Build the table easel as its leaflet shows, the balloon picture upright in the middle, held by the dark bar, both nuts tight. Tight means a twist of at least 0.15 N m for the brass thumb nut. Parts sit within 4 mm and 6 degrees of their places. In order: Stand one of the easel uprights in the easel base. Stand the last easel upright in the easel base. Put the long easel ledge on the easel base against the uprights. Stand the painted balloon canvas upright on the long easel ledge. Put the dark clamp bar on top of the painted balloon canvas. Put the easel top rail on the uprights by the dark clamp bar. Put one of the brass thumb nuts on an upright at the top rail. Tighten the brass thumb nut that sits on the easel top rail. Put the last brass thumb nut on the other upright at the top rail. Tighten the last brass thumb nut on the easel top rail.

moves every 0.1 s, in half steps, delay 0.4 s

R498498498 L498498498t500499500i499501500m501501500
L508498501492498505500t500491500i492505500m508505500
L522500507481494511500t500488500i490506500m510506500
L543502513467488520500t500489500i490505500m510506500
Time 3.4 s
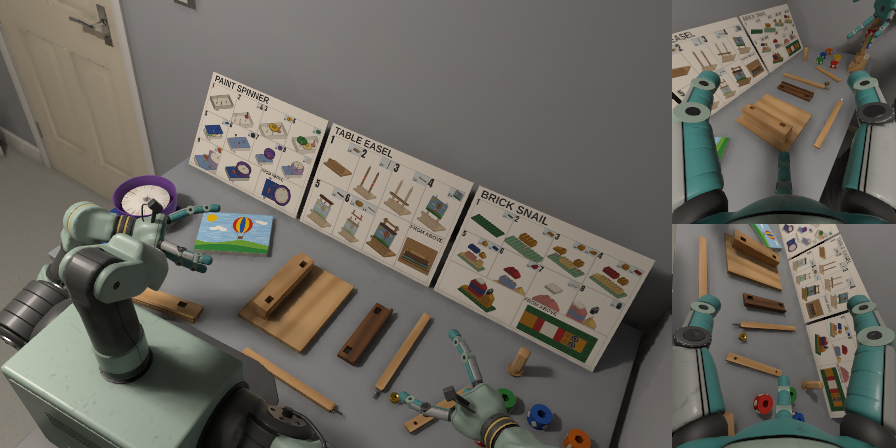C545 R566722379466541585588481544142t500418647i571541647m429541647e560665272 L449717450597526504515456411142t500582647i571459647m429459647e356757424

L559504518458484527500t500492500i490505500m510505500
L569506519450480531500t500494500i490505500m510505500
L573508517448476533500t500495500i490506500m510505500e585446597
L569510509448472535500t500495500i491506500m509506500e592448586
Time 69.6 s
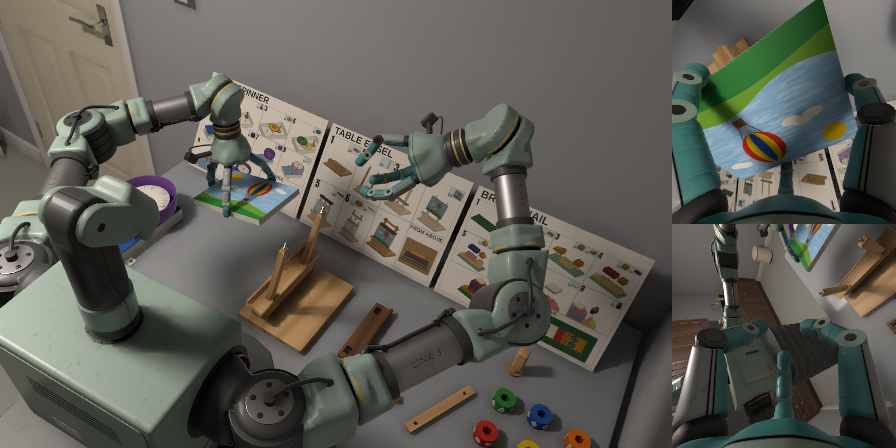C545 R526653438413548513539581456043t500470646i526515647m474515647e573661370 L461713491510598483421518559142t500577647i580459641m419458640e392664471

L548390413494546474500i472506509
R498498496 L552396410496548472500
L554402406496550470500
L556412402496552466500
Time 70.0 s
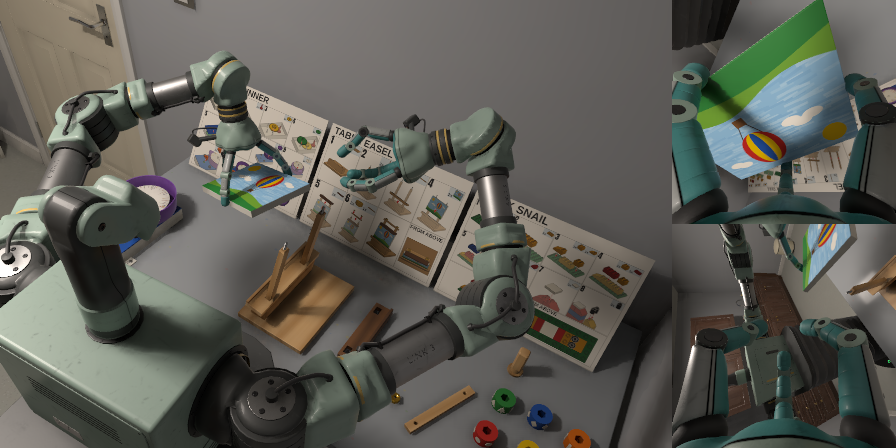C545 R519653440409541510532582453043t500470646i526515647m474515647e572665373 L470695478517596476442530576142t500577646i580459641m419458640e395656470

L559420396498554464500
L556432402498550464500m528507509
L546444415500542468500
L532460440500528476500
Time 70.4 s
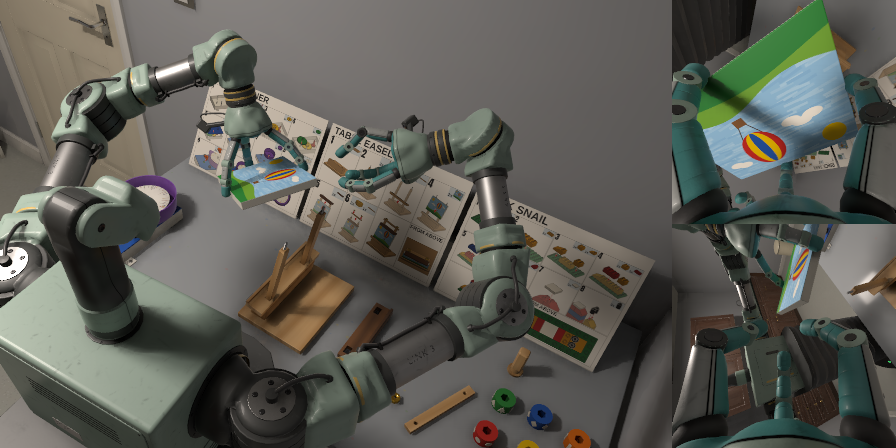C545 R519653439409541510532582453043t500470646i526515647m474515647e572665373 L478679465523592469467537587142t500577646i580459641m419458640e400651470

L516478467499516486500
hold
L498496496
Li472506508m528506509
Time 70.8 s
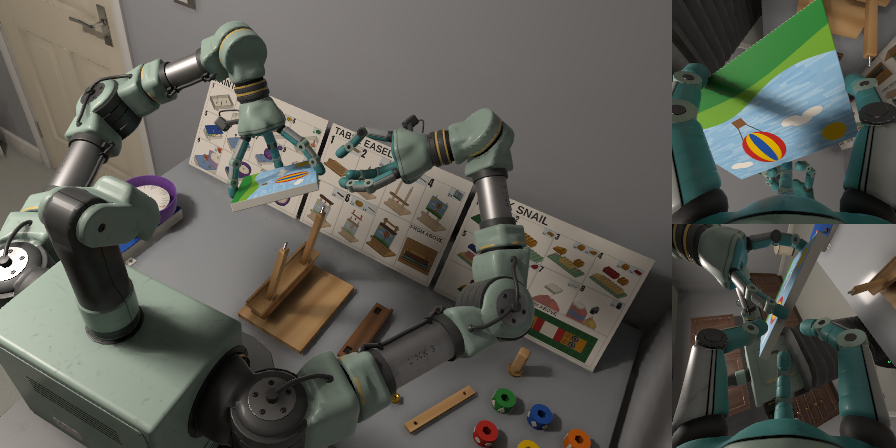C545 R519653439409541510532582453043t500470646i526515647m474515647e572665372 L489667447531586460504541591142t500577646i580459641m419458640e409649469

hold
Li472505508
hold
R496498498 L498500498
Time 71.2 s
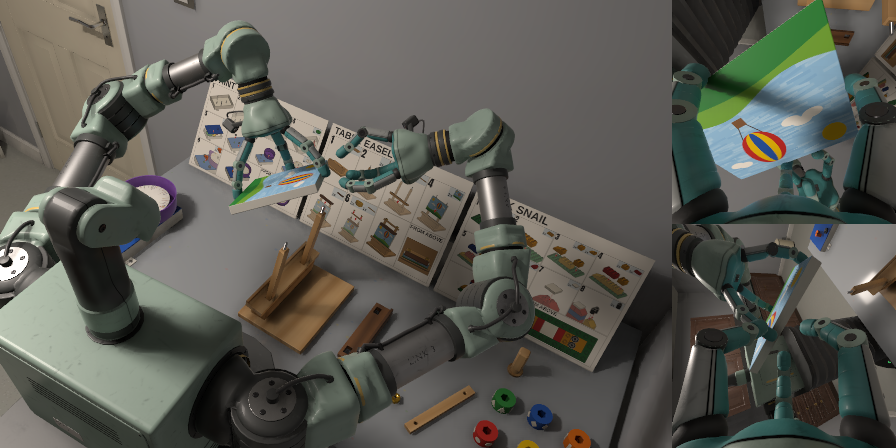C545 R519653439409541510532582453043t500470646i526515647m474515647e572665372 L490665445533585458510541591142t500577646i580459641m419458640e410650468

R494498498
hold
hold
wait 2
R478508495
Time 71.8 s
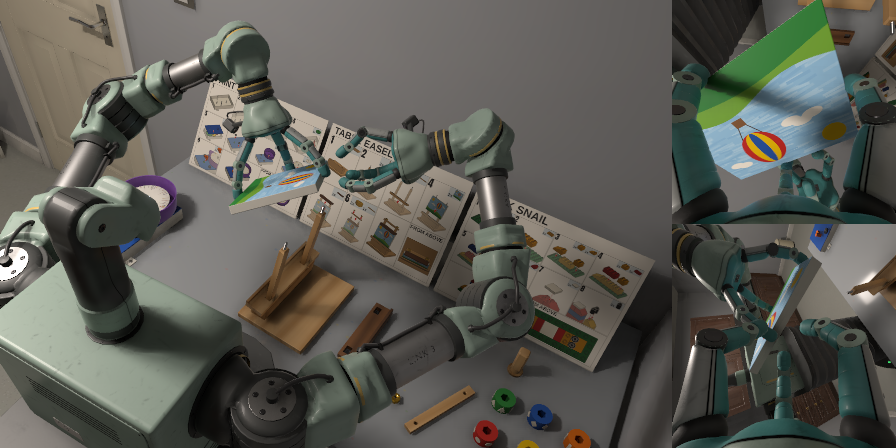C545 R519653439409541510532582453043t500470646i526515647m474515647e572665373 L490665445533585458510541591142t500577647i580458641m419458640e410650469

R457516493502502500500
R445522494
R448520497
R452518501
R456516503
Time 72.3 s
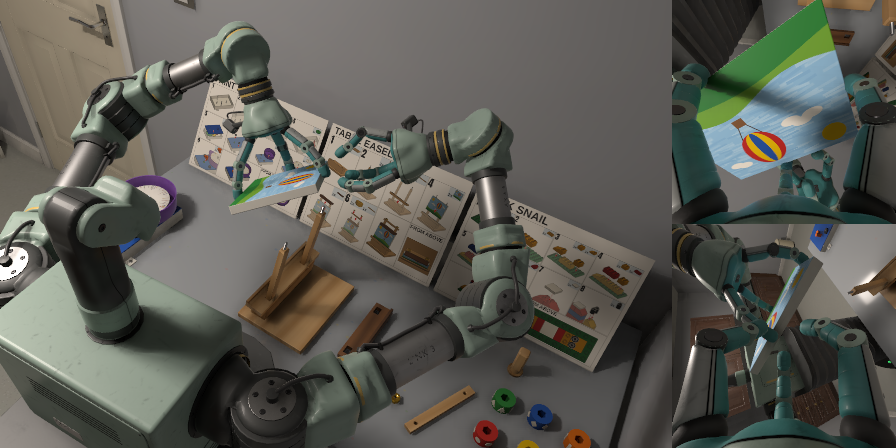C545 R517654439409541510532582453043t500470646i526515647m474515647e572666373 L490665445533585458510541591142t500577647i580458641m419458640e410650469

R468510502
R482504499
hold
Lt500495501i473505508
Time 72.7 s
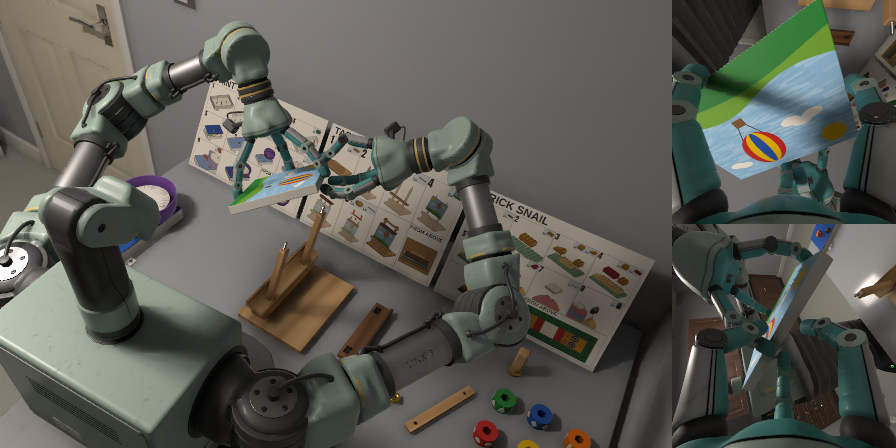C545 R509658439409541511532583453043t500470646i526515647m474515647e572671373 L490665445533585458510541591142t500577647i580458641m419458640e410650469

hold
Lm528506509
Rt500507500i493496500m507496500
Rt500511500i490494500m510494500
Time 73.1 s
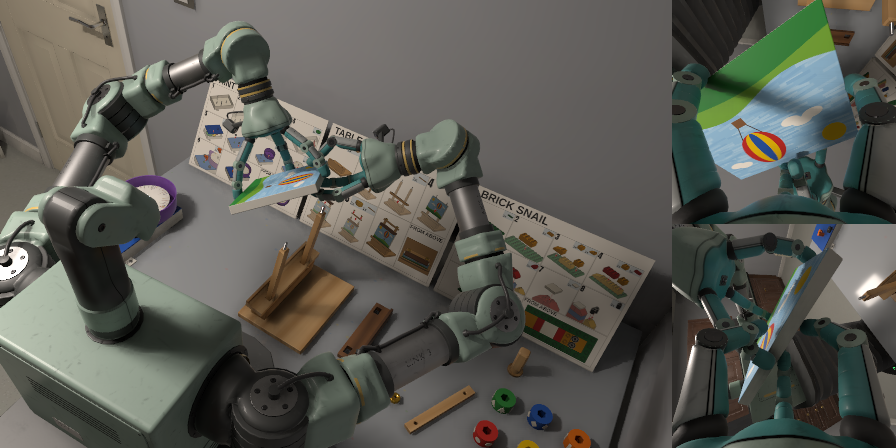C545 R506659440409541511532583453043t500470646i526515647m474515647e571671374 L490665445533585458510541591142t500577646i580458641m419458640e410650469

Rt500511500i489494500m511494500
Rt500511501i490494500m510494500
Rt500504498i493496497m507496497 Li473504508m528505509
Rt500512493i485490490m515490490
Rt500521487i477485482m523485482
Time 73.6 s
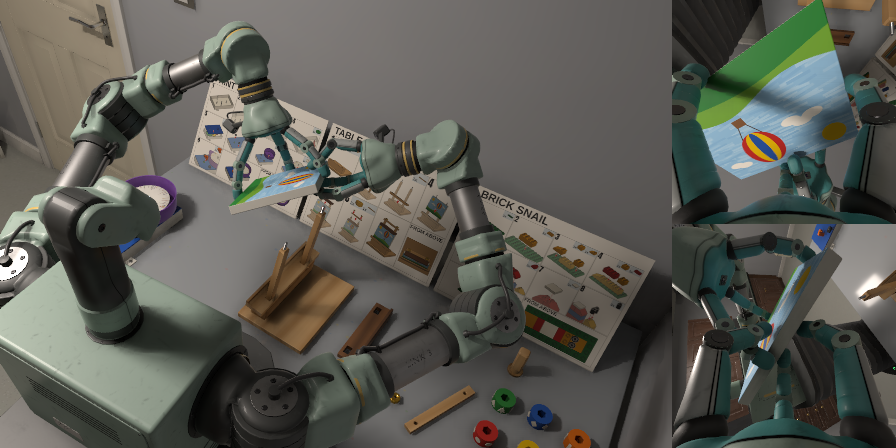C545 R506659440409541511532583453025t500479646i518510647m482510647e571671374 L490665445533585458510541591142t500577646i580458641m419458640e410650469

Rt500523487i480485484m520485484 Li472505508
Rt500525487i486485489m514485489 Lm529506509
Rt500525486i488485490m512485490 L496498498i473505508
Rt500524487i488484490m512484490
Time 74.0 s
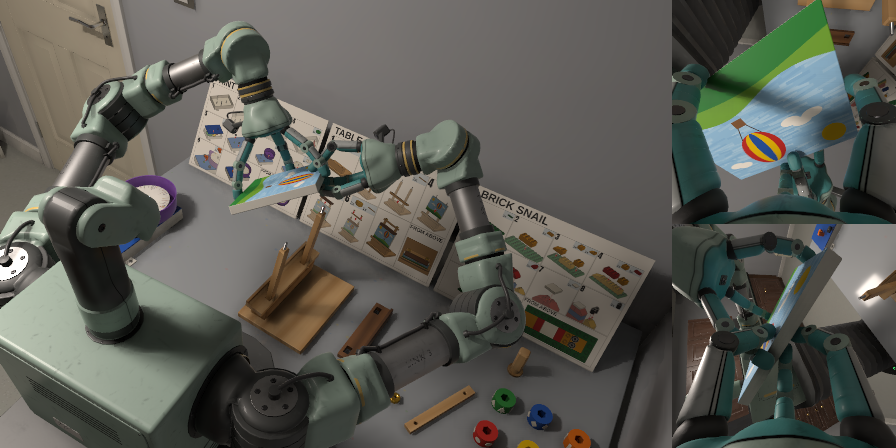C545 R506659440409541511532583453010t500481646i507508642m493508642e571671374 L490665445533585458510541591142t500576646i580458641m418457640e410650469

Rt500523487i488483489m511483489
hold
Lt499496501
Rt500524486i490483489m510483489 Lt500497501i480504507m519508508
Lt500499500i493501503m507501503
Ri491482490m509482490 Lt500501500i501500500m499499500
Lt500502499i502499499m499498499
Lt500504498i503498498m498498498
Rt500525485i492482490m507482491 Lt500505498i503497497m498498497
Lt500520489i511491491m489490491
Ri493482491m506482491 Lt500526484i512490490m489490491
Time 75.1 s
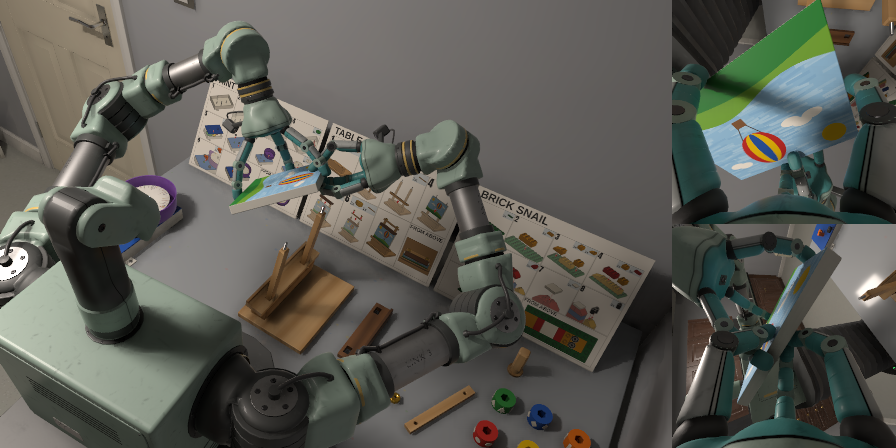C545 R506659440409541511532583453009t500481646i506507643m494507643e571671374 L490665445533585458510541591142t500577646i581457640m416457639e410650469

Lt500523485
Rt500526485i494482492m505482492 Li505495495
Lt500505496m499498499
Ri495481492m504482492 Lm500499499
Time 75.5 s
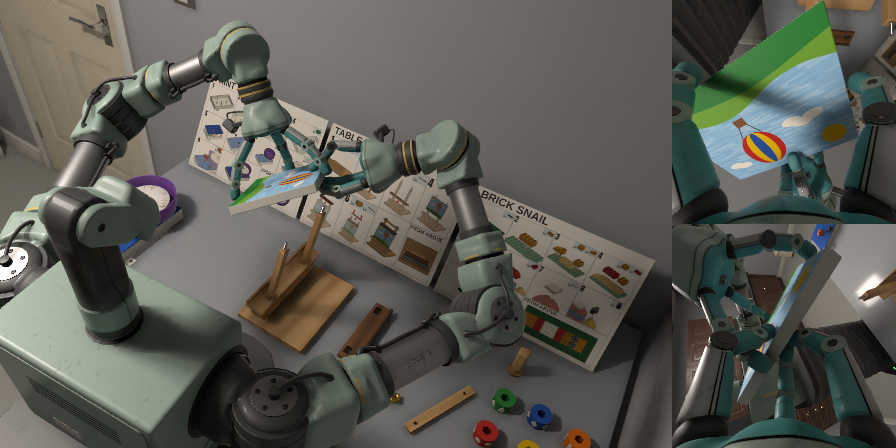C545 R506659440409541511532583453009t500481646i506506643m494507643e571671374 L490665445533585458510541591142t500585643i585454637m413454636e410650469

hold
Rt500527484i496481492m503481493
hold
Lt500501500
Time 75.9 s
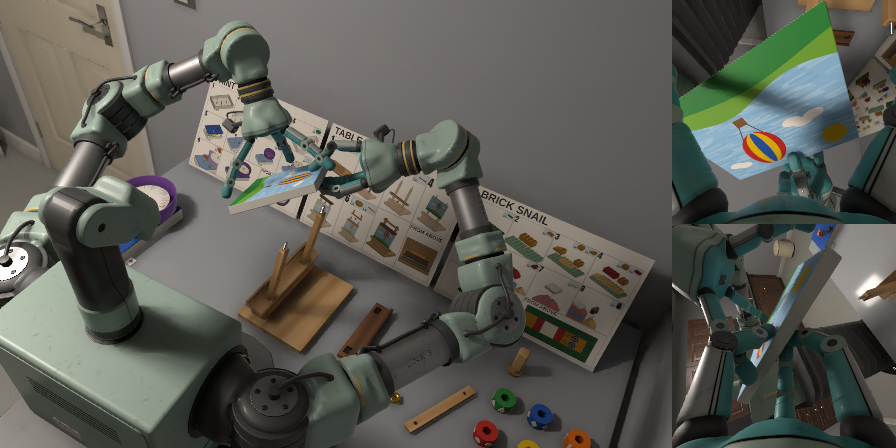C545 R506659440410541511532583453009t500480646i506506643m494506643e571671374 L490665445533585458510541591142t500608627i595445629m405445629e410650469

L496496498
L490480507
L481460517
L468442532504498500500
R494500500502500498500 L453436543510494497500
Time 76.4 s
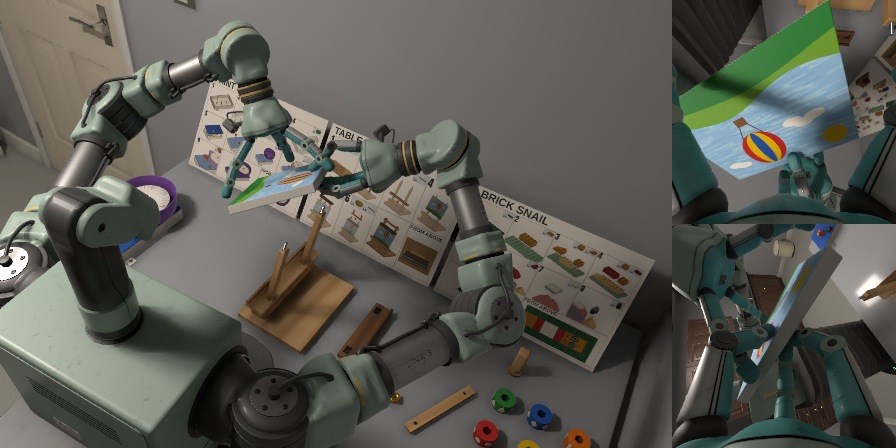C545 R506659440409541511532583453009t500480646i506506643m494506643e571671374 L490665445533585458510541591142t500609627i595445629m406446630e410650469

R487520513501502486500 L428456559522488493500
R476546530502506472500t500528483i497481493 L402482571535482490500e396494503
R465574548503510456500 L385510578545476485500e366516503
R456592561506512445500 L377524580549472485500e353528496
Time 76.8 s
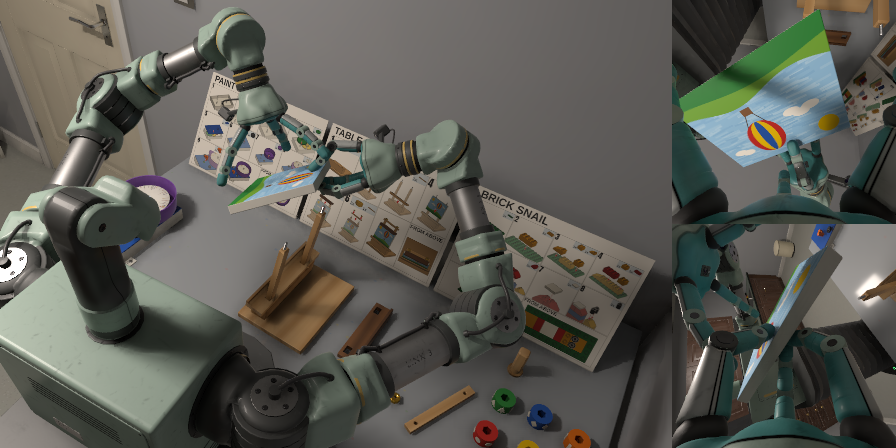C545 R506659440409541511532583453009t500480646i506506643m494506643e571671374 L487659448533585459510540591142t500609627i595445629m406446630e408646468

R452602567506512437500 L377532580551472485500e349534486
R452606569506512435500 L379534578551472485500e354544478
R454608569504512436500 L381534578553472484500
R456608569504512436500 L383534576551472485500
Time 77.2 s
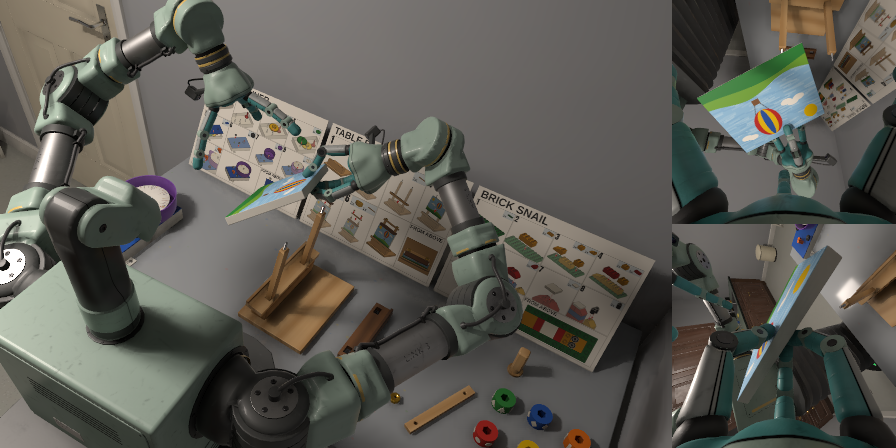C545 R502670447420559515546575453009t500480646i506506643m494506643e569668378 L470657462543589484500518598142t500609627i595445629m406446630e386644468

R456608569506512435500 L383536578551472485500
R456608567506512435500 L383536576551472485500
R460608561504512438500 L383536578553472484500
R467604552502510444500 L387534574551472487500
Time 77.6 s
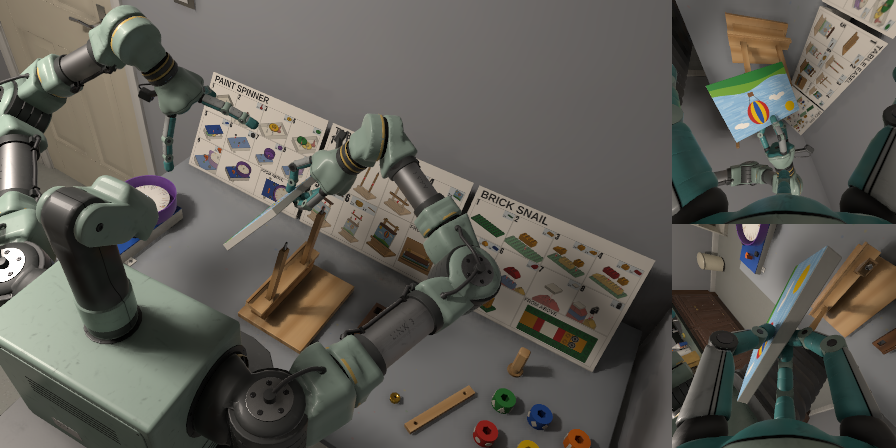C545 R496687457444580521565558451009t500480646i506506643m494506643e563664386 L452663475551585514486492599142t500609627i595445629m406446630e367649464

R484592533501508460500 L402530565545476487500
R503576512502504476500 L423522549535482490500
R516556495 L456512527522488495500
R519540487
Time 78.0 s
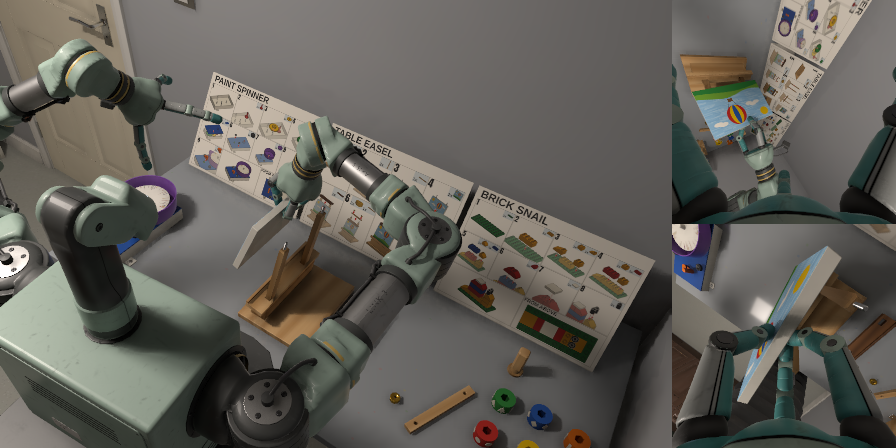C545 R489709470482595525580529447009t500480646i506506643m493506643e546659402 L430670492553569550466463587142t500609627i595445629m406446630e339662450

R513524489 L500498500504498500500
hold
hold
hold
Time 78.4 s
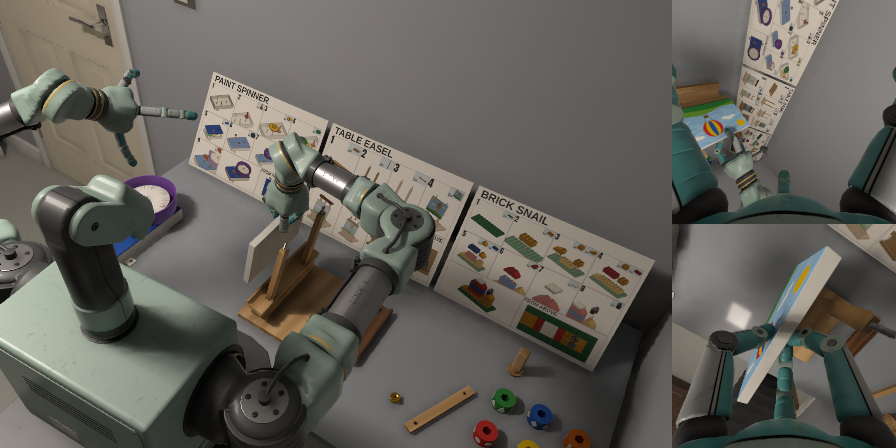C545 R490720472493596526582521446009t500480646i506506643m493506643e543662404 L420673499551558564457452577142t500609627i595445629m406446630e329665441

hold
hold
hold
R504496496
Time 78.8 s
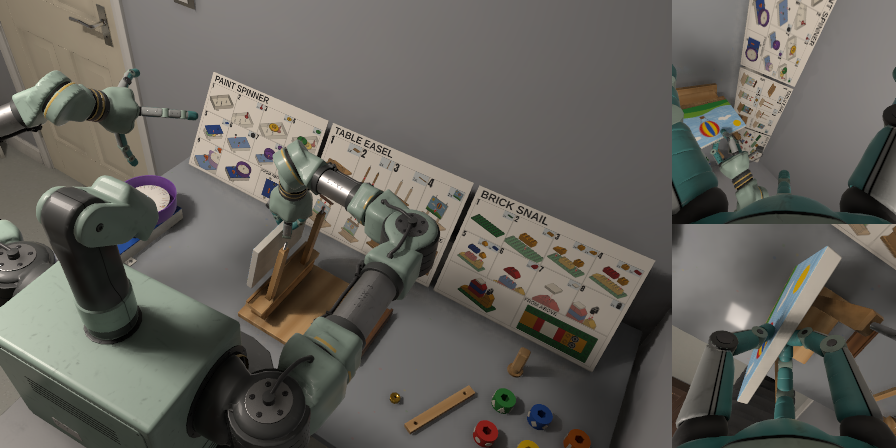C545 R491722472493596526582521446009t500480646i506506643m493506643e543664404 L420673499551557565457452576142t500609627i595445629m406446630e328665441

R506496496 L506496496
R506496496 L506496496
R506496496
hold
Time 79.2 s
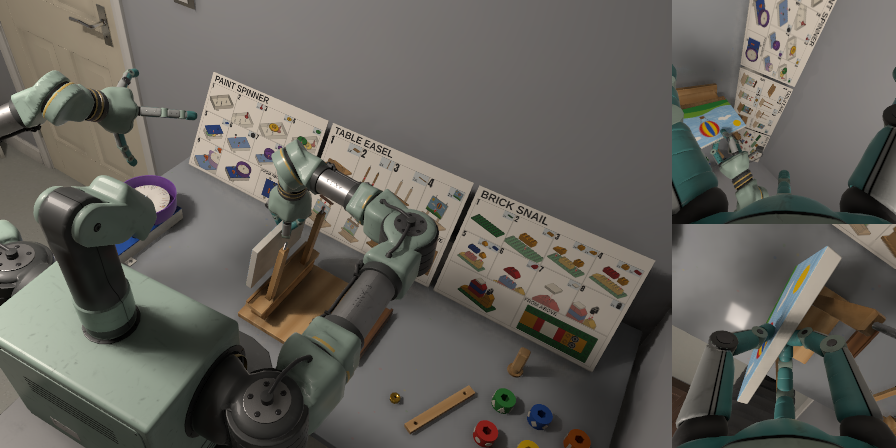C545 R491722472493596526581521446009t500480646i506506643m493506643e543664404 L420673499551557565457452576142t500609627i595445629m406446630e328665441

R502496496
hold
hold
R502498496
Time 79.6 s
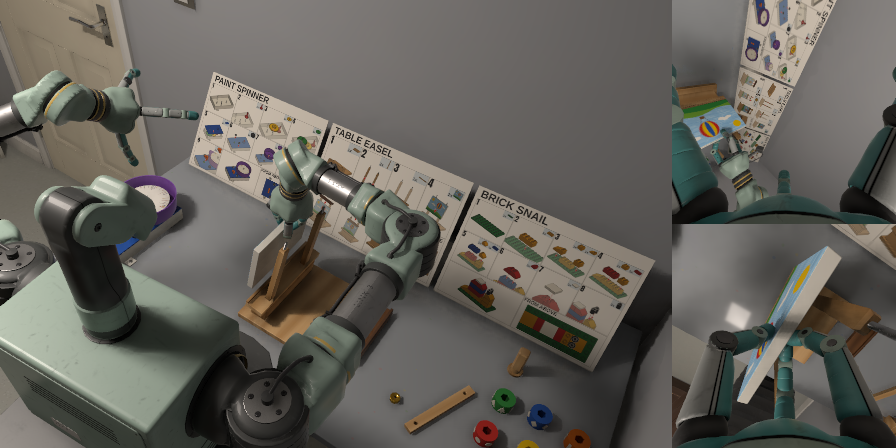C545 R492722471493596526581521446009t500480646i506506643m493506643e544663404 L421672499551557565457452576142t500609627i595445629m406446630e329665441

R506500494498500500500
R509502491
R511502489
R511502487498500502500
R511504487
R511504489498500500500
R511504489498500500500
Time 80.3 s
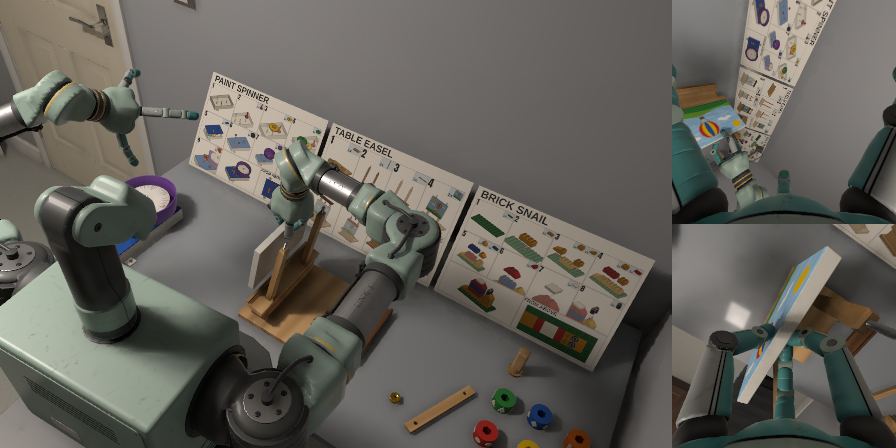C545 R492722471493596526581520446009t500480646i506506643m493506643e544664403 L421672499551557565457452576142t500609627i595445629m406446630e329665441

R511504489
R511504489498500500500
R511506489498500498500
R511506489
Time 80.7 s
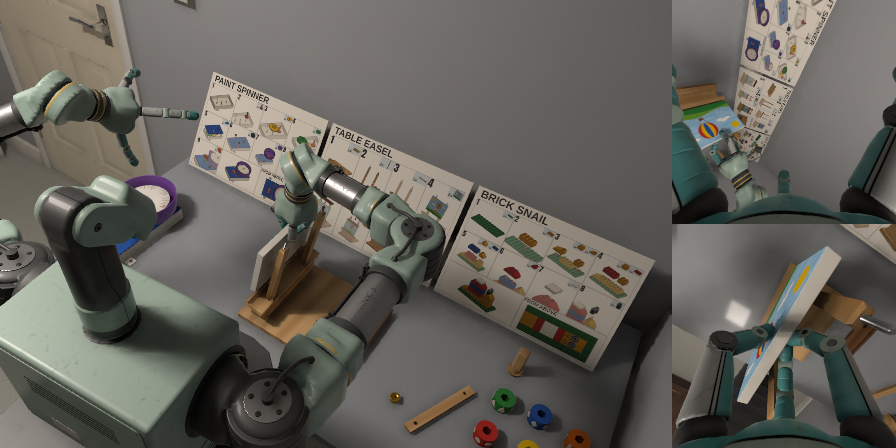C545 R494723469492597525581520446009t500480646i506506643m493506643e546664402 L421672499551557565457452576142t500609627i595445629m406446630e329665441

R509506489
R506508494
R502510496
R502512498
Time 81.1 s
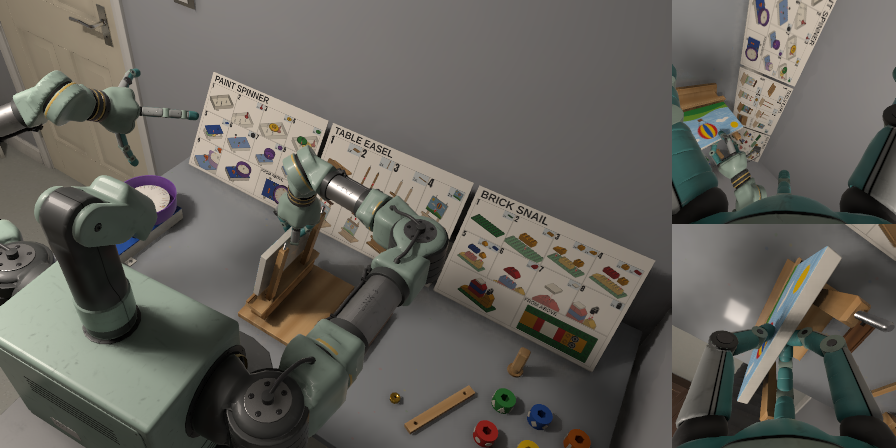C545 R496724468492597524581520445009t500480646i506506643m493506643e547665402 L421672499551557565457452576142t500609627i595445629m406446630e329665441

R500512496
R502512496502500502500
R502512496502500504500e506522496
R502512496e506526496 Le502498504
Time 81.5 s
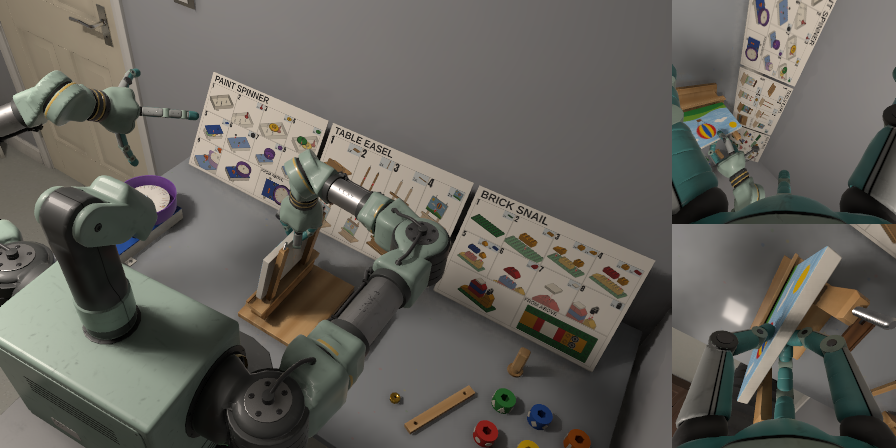C545 R497727468493597523581519445009t500480646i506506643m493506643e548666401 L421672499551557565457452576142t500609627i595445629m406446630e329665441

R502510496502500504500
R500498496500500500500 Le502500504
L500500498
hold
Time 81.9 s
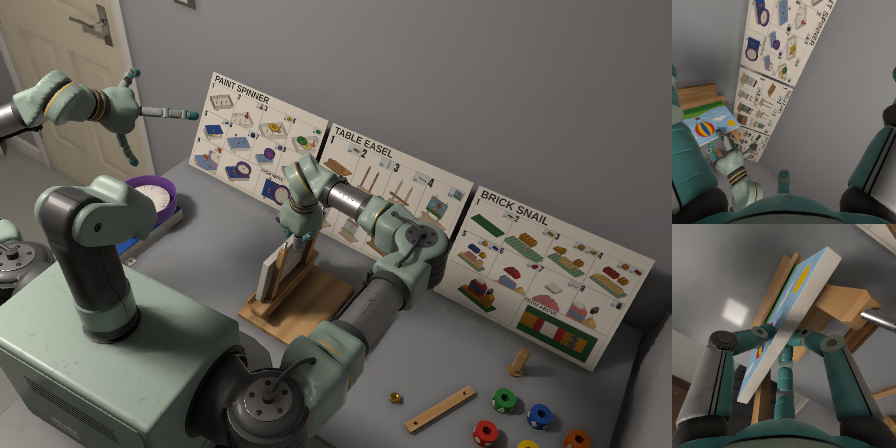C545 R497729468492597524581520445009t500480646i506506643m493506643e548668401 L420672499551557565457452576142t500609627i595445629m406446630e329665441

L500498498
hold
hold
Rt500524486i497484494m503484494
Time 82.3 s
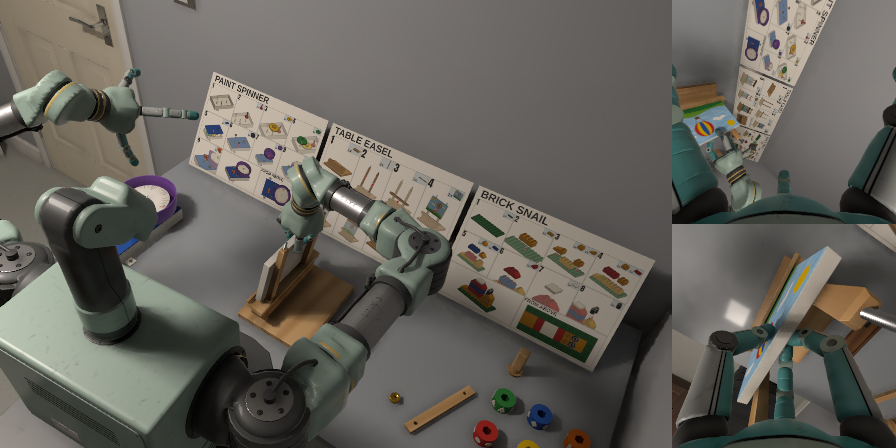C545 R497729468492597524581521445009t500481646i506506643m493506643e549670400 L421673499551557565457452576142t500609627i595445629m406446630e329666441

Rt500511495i498495498m502495498
Rt500499500i501500500m499500500
Rt500498500i502501500m498501500
Rt500497500i503501500m497501500
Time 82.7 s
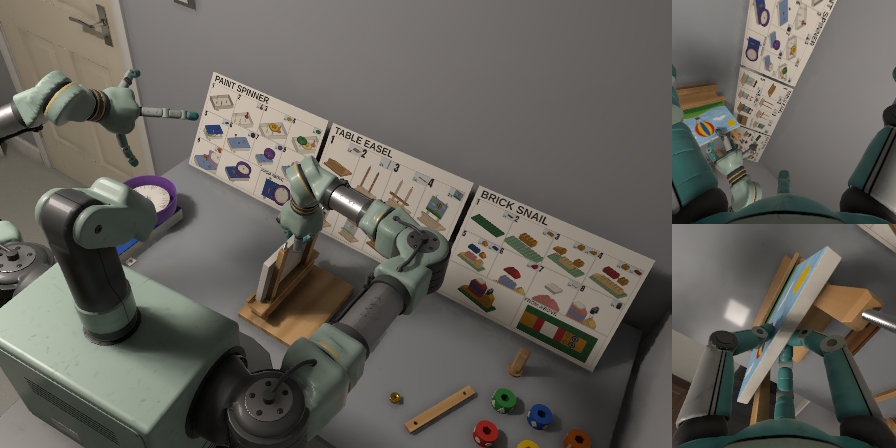C545 R497729468492597524581521445009t500481646i506506643m493506643e549669400 L421673499551557565457452576142t500609627i595445629m406446630e329666441

Rt500497500i504501500m496501500
Rt500490500i515507502m485507502
Rt500490500i515507503m485507503
Rt500495500i513506503m487506503
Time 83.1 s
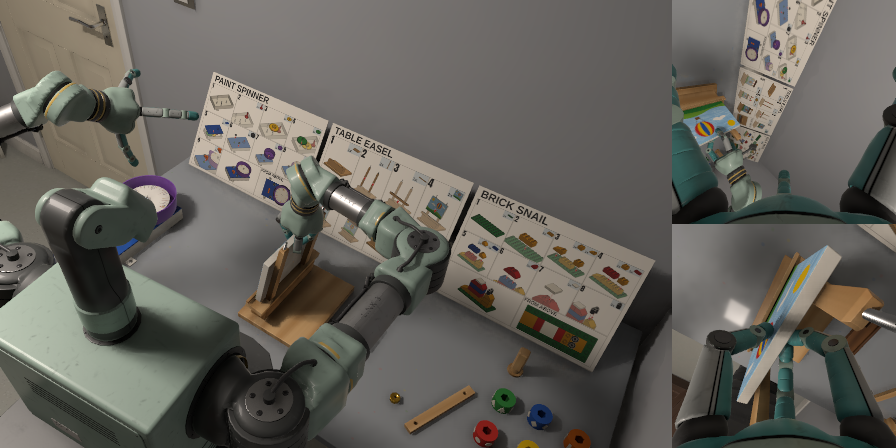C545 R497729468492597524581521445014t500477646i508508643m492508643e548670400 L421673499551557565457452576142t500609627i595445629m406446630e329666441

Rt500501500
Rt500502500i504501501m496501501
hold
hold
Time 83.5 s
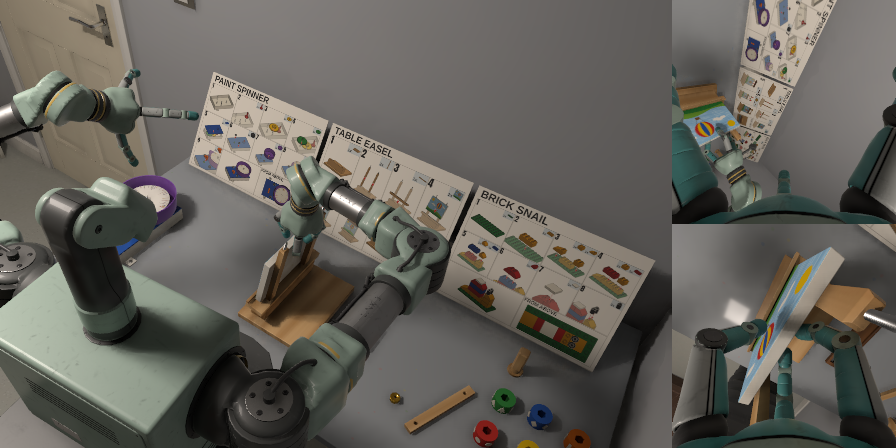C545 R497729468492597524581521445040t500468647i522514646m478514646e548670400 L421673499551557565457452576142t500609627i595445629m406446630e329666441

hold
R502494496
R504476494
R509452491
R515422489
R519400485
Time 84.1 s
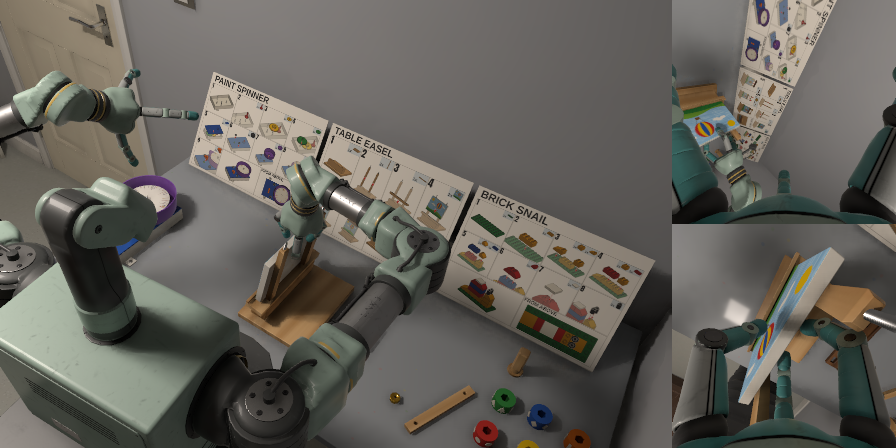C545 R497729468492597524581521445043t500470647i525515647m475515647e548670400 L421673499551557565457452576142t500609627i595445629m406446630e329666441

R525392478
R532396472498500500500
R547450457494500498500
R560514442490498497500
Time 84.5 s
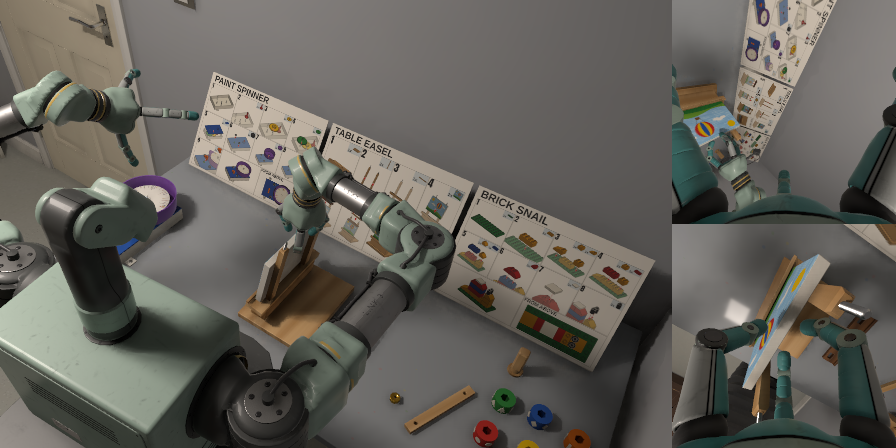C545 R499719466492597524581521445043t500470647i525515647m474515647e550663399 L421673499551557565457452576142t500609627i595445629m406446630e329666441

R567576429486498495500
R571602427484498495500
R569610427484498495500
R567610429486498495500
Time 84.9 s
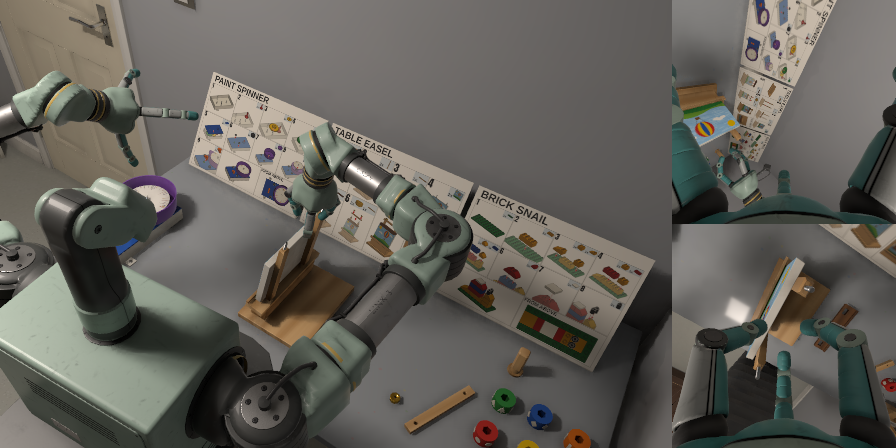C545 R505709461493597522581519445043t500470647i525515647m474515647e555655393 L420673499551557565457452576142t500609627i595445629m406446630e329666441

R565610430486498495500
R565612430486498495500
R567612427486500495500
R567612429486500495500
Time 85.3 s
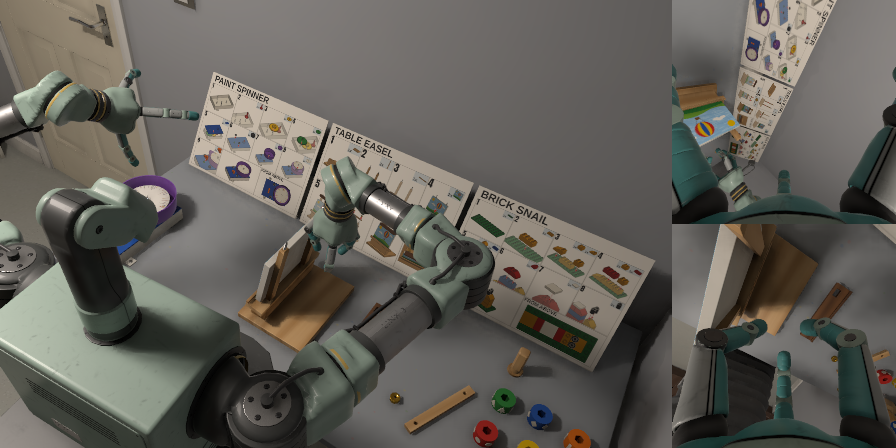C545 R517726449495599513583511445043t500470647i525515647m474515647e563664385 L421673499551557565457452576142t500609627i595445629m406446630e329666441

R560610436488498495500
R551608447490498497500
R532596464
R517576481498500498500
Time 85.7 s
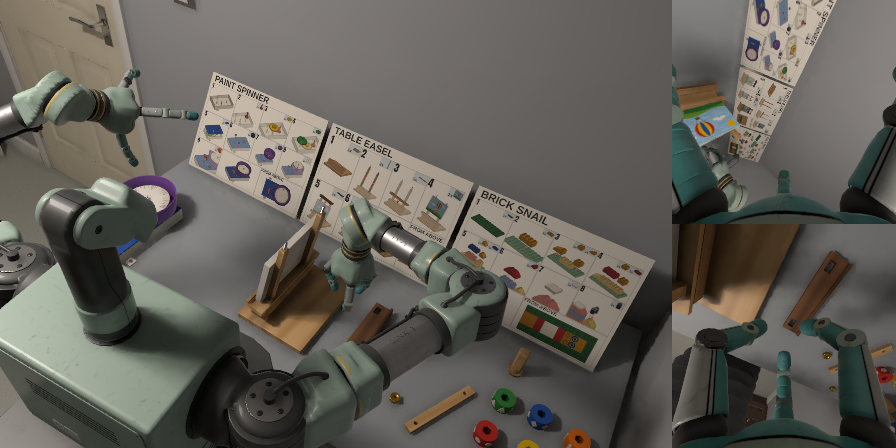C545 R528746437498600505583504444043t500470647i525515647m474515647e569673377 L421673499551557565457452576142t500609627i595445629m406446630e329666441

R505548492
R500522496
hold
R500498498500500500500
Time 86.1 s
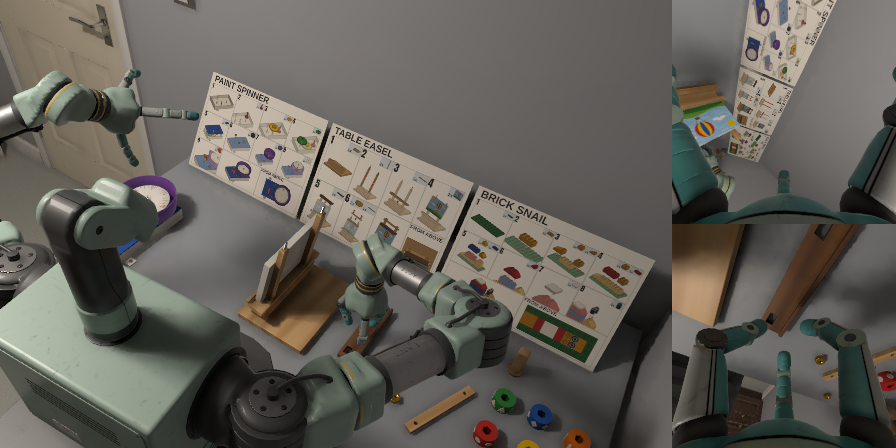C545 R535763430499600500584501445043t500470647i525515647m474515647e571682373 L421673499551557565457452576142t500609627i595445629m406446630e329666441

R500498498
hold
R500506498t500494500i506503500m494503500
R502530498t500485500i513508500m487508500
R504550498t500478500i520511500m480511500
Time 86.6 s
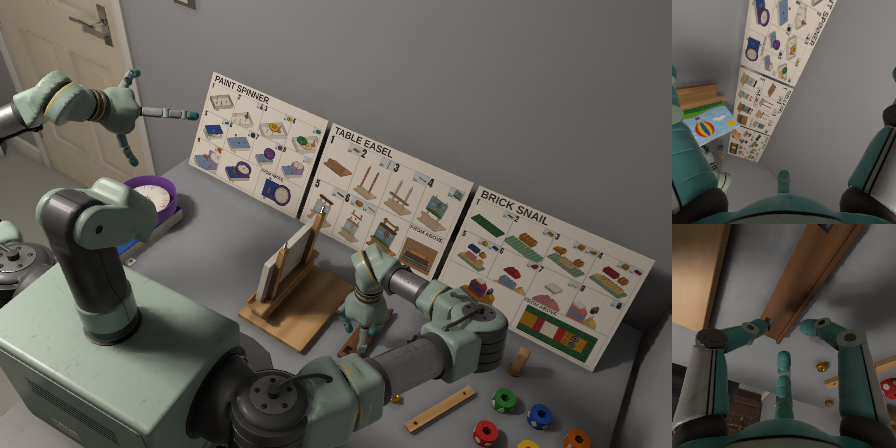C545 R535766430500600500584500445043t500470647i525515647m474515647e570683373 L421673499551557565457452576142t500609627i595445629m406446630e329666441

R504558498t500482500i517510500m483510500
R504550498
R502544498
R500534496
